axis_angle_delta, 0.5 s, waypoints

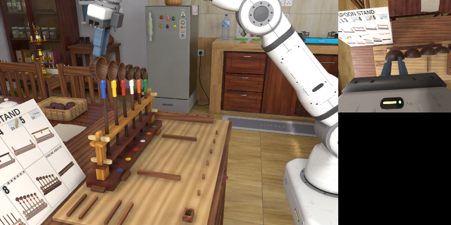R 728 36 417, 27 -3 -96, -8 -100 0, 18. Base. Camera 393 785 542, 17 -92 -36, -98 -18 -1

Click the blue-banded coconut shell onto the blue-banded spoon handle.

position: 0.0 0.1 -1.5; rotation: 0.53 0.42 -0.74 0.4
base: 0.0 0.0 0.0
